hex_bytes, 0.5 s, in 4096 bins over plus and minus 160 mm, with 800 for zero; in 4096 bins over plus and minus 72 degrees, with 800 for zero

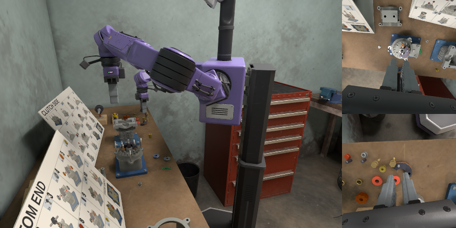R -182 445 1294, 1 100 0, 39 0 -92, 18. L -213 216 762, 0 100 0, -21 0 98, 13. Base. Camera 534, 0 34 94, 100 1 0

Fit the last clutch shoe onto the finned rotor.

7FC806823800800800CFB800800800800800800DC6800800800
